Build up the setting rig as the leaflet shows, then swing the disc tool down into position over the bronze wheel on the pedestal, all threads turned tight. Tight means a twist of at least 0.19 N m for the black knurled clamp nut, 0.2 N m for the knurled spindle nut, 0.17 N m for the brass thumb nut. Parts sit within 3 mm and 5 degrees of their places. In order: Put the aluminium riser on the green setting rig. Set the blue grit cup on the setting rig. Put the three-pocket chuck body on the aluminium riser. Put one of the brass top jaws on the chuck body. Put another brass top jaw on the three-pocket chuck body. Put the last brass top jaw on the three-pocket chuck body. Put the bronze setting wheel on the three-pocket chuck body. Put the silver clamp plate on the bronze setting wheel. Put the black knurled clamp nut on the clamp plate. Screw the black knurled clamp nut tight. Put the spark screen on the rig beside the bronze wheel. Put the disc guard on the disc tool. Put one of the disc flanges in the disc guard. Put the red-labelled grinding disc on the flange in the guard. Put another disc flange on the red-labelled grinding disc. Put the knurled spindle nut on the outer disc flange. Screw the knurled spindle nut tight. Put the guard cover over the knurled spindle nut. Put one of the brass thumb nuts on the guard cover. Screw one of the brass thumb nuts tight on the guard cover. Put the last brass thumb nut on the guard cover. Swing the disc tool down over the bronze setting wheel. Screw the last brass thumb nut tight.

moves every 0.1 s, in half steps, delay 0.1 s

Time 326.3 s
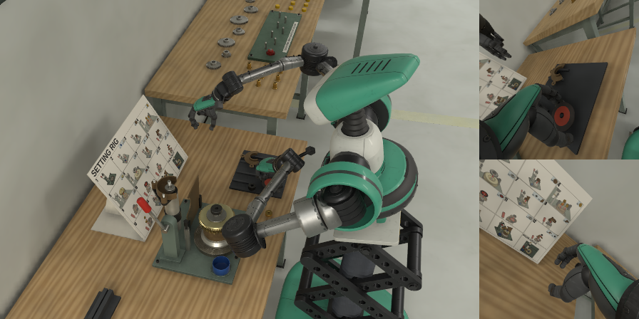C541 R466787621500600501404500526040t515519624i524575625m507575625r490540566l478539560e564739657 L526817579498600502562503421074t515498624i523408625m506409626r490460566l479461560e501775483

Lt500493500i501505500m500505500
Lt500488500i501511500m500511499
Lt500487500i500512500m500511499
Lt500495500i500506500m500512500
Lt500501500i500501500m500497500
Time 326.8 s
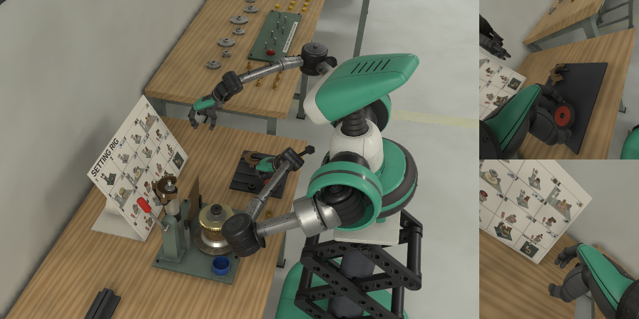C541 R466787621500600501404500526040t515519624i524575625m507575625r490540566l478539560e564739657 L526817579498600501561502421059t515490624i524418625m506415625r490460566l479461560e501775484

Lt501496500i500502500m500499500
Lt501491500i499504500m500501500r500500497l500500497
Lt501490500
Li499506500m500503500
Lr500500497l501499498
L499502498m500503500l501499498
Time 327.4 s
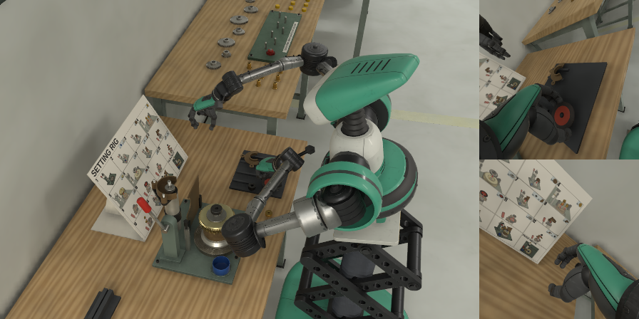C541 R466787621500600501404500526040t515519624i524575625m507575625r490540566l478539560e564739657 L526817579499600501561502421057t515489625i524418625m506417625r490460562l479460556e501775483

L499496498r500500497l501499498
L499486498t500492499i500507499r500500497l500500498
L500472500
L500472500t500491500m500503500r499499497l500500498e493484508
Lt500494500i500504500m500505500
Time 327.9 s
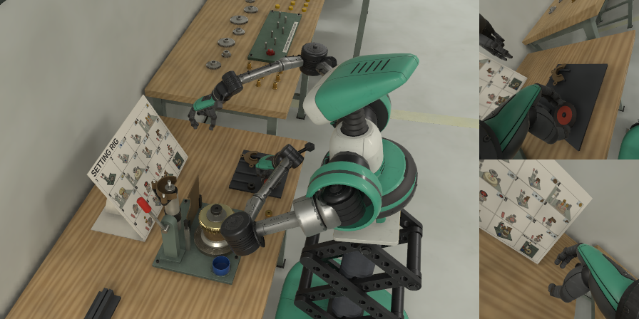C541 R466787621500600501404500526040t515519624i524575625m507575625r490540566l478539560e564739657 L526813579499600500562501421044t515481624i524424625m506420625r490459558l479460553e501773484

L500496500t501495499m500505499l500499498
Lt500504500i500498501m500502500r500501506l500501505
hold
hold
Lt500505501i500496500m500497501r500500502
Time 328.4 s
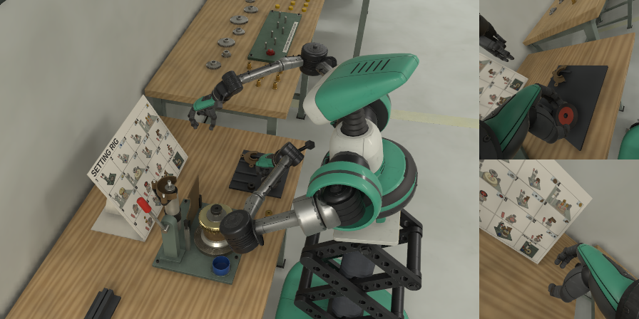C541 R466787621500600501404500526040t515519624i524575625m507575625r490540566l478539560e564739657 L526812579500600500562500421044t515483624i524423626m506423625r490460563l478461557e500772485

Lt500509500i500491500m500491500r500500502l500500502
Lt500514500i500487500m500486500r500500502
Li500489500r500500502
hold
hold
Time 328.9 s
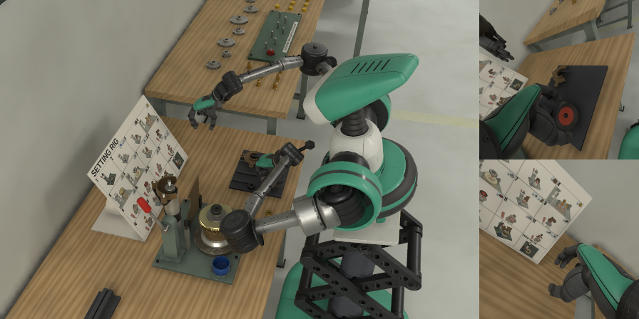C541 R466787621500600501404500526040t515519624i524575625m507575625r490540566l478539560e564739657 L526812579500600500562500421071t515496624i524410626m506410625r490460566l478461559e500772485

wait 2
L500512500
L498526501
L498532501
L500526500
L500520500
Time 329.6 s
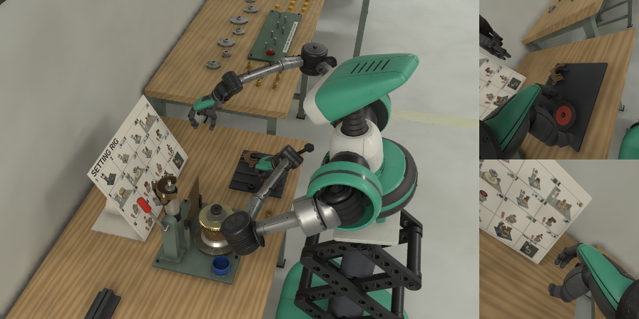C541 R466787621500600501404500526040t515519624i524575625m507575625r490540566l478539560e564739657 L526817579500600500561500421074t515498624i524409626m506409625r490460566l478461559e501774484

L500516500
hold
Li500502500
hold
Li500502500
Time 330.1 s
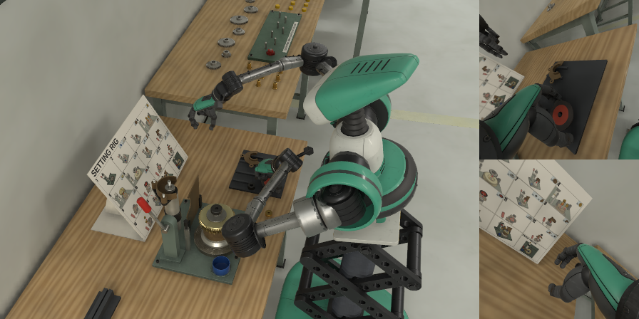C541 R466787621500600501404500526040t515519624i524575625m507575625r490540566l478539560e564739657 L526819580499600500562501421075t515498624i524407625m506408625r490460566l478461559e502775484

Lm501501501
L503500498i499503500
L503494498
L502490499
hold
hold
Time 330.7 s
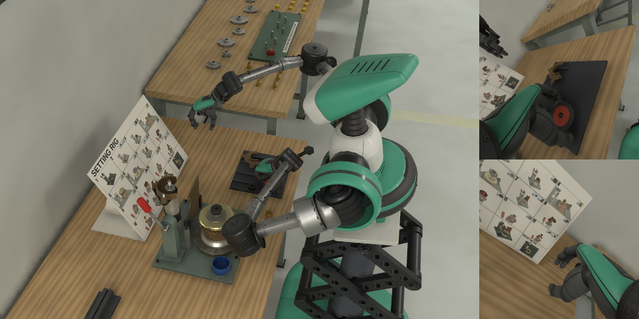C541 R466787621500600501404500526040t515519624i524575625m507575625r490540566l478539560e564739657 L526818579500600500562500421074t515498624i523409625m507409626r490460566l478461559e501775484

hold
Lt500494500m499505499
Lt500488500i500501500m499511499
Lt500488500m500504500
Lt500499500i500502500m501500500
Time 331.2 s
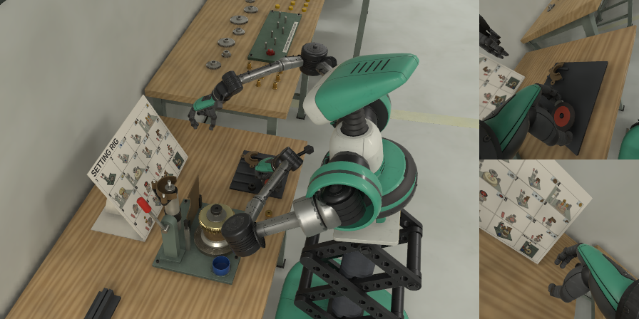C541 R466787621500600501404500526040t515519624i524575625m507575625r490540566l478539560e564739657 L526818579500600500562500421067t515493624i523410625m506412625r490460566l478461559e501775484

Lt500496500i500504500m500502499r500499499l501500499
Lt501493500i500505500m500505499r500500497l501500497
Lr500500497
Lt501491500i500506501m500506500r500500497
Lr500500497l501500498
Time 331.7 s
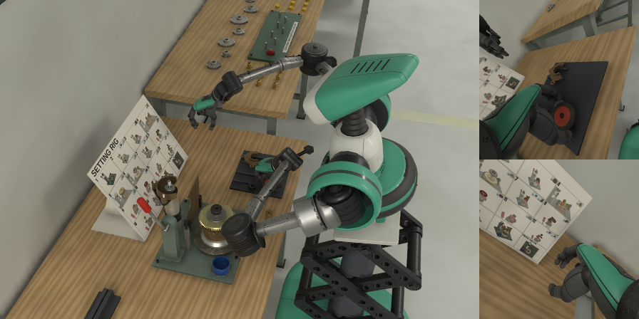C541 R466787621500600501404500526040t515519624i524575625m507575625r490540566l478539560e564739657 L526818579500600500562500421066t515492624i524411625m506411625r490460563l479460557e501775484

Lr500500497l501499498
Li499505500r500500497l500500498
Lr500500497l500500498
Ll500500498
Lr500499498l500499498
hold
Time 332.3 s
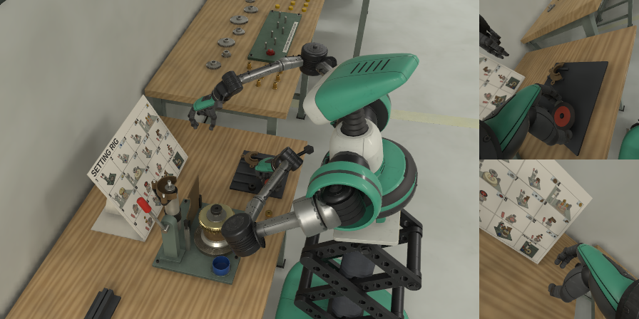C541 R466787621500600501404500526040t515519624i524575625m507575625r490540566l478539560e564739657 L526818579500600500562500421065t515492624i523411625m506412625r490460558l479460552e501775484

Lr500499499l500499499
Lr499499499l500499499
hold
Lr500499499
Lr500498499
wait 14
Lt500491500
hold
hold
hold
hold
hold
hold
hold
hold
hold
hold
Lt501491500m501505500
hold
hold
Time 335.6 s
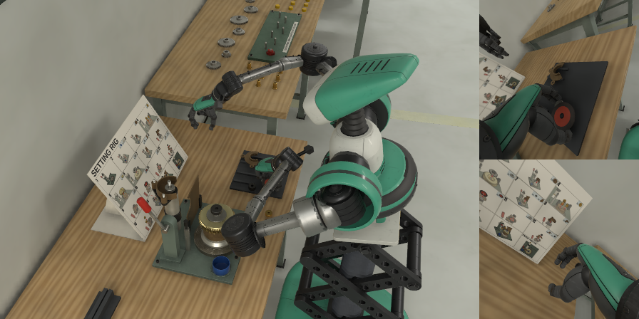C541 R466787621500600501404500526040t515519624i524575625m507575625r490540566l478539560e564739657 L526818579500600500562500421065t515492625i523411625m506412625r490457556l478458551e501775484

hold
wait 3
L502496499
L502488499
L502478499m500506499
L500470500
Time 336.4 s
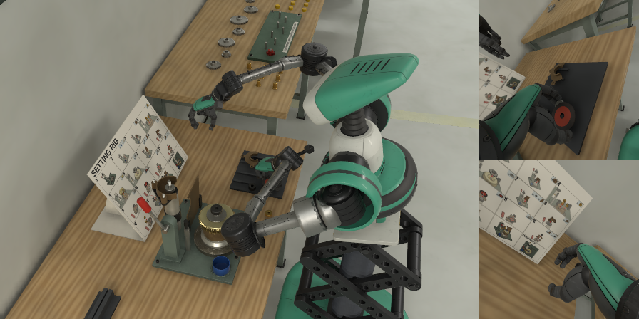C541 R466787621500600501404500526040t515519624i524575625m507575625r490540566l478539560e564739657 L526817579500600500562500421065t515492625i523412625m507412626r490457556l478458551e501775484

L500474500t500493500i500505500m500505500
L500484500t500495499i500506500m500505500r500500501
Lt500494499i500506500m500505500e495492503
Lt499501500i501501500m500501500r500503510l501503509
Lt499502501i501500500m500500501
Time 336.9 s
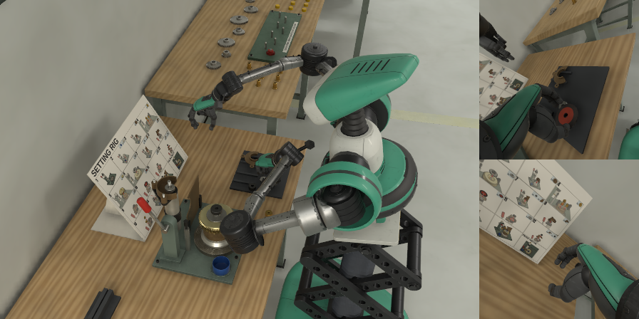C541 R466787621500600501404500526040t515519624i524575625m507575625r490540566l478539560e564739657 L526812579500600500562500421043t516480624i523421626m506421625r490457557l478459551e500773485

Lt499503501i500502500m500502501r500501504l500501504
Li500503500m500503500r500500502l500500502
L500498500t500504500i500499500m500499500
L501492502500496500500t500510500i500492500m500491500
L501484502498490501500t500514500i500487500m500486500
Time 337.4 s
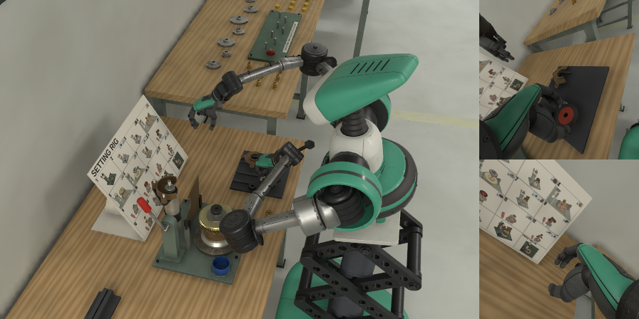C541 R466787621500600501404500526040t515519624i524575625m507575625r490540566l478539560e564739657 L526812579500600500562500421048t515484625i524421626m506421626r490460566l479461560e500772485

L500486504494478501500
L500492504491464500500
L500498504491458500500i500498500
L500498504489456501500
L499498505489456501500e514498561
